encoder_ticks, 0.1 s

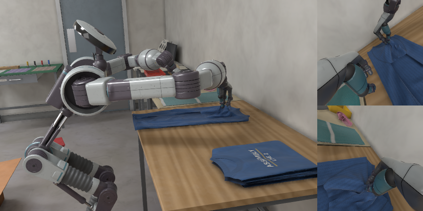R joints 133 31 -96 88 82 -55 25, 878 -6 73, -4 -2 -100, 81 58 -4, 0, tips 21 47 154, 29 64 155, 4 59 153. L joints 128 60 -82 126 -117 79 -116, 690 186 119, -1 -1 -100, -100 8 1, 31, tips 21 -33 153, 30 -83 154, 6 -84 154. Torso joints 269. Base. Camera 163 -1666 608, 18 94 -28, 98 -20 -5
3558,2405,954,3044,2977,1421,2333,0,21,47,154,29,64,155,4,59,153,3504,2728,1110,3484,720,2947,724,31,21,-33,153,30,-83,154,6,-84,154,269,0,0,2048

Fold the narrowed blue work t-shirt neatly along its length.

3553,2421,953,3062,2971,1423,2336,0,26,87,136,28,36,142,7,51,148,3504,2727,1109,3484,720,2947,724,31,21,-33,153,30,-83,154,6,-84,154,269,0,0,2048
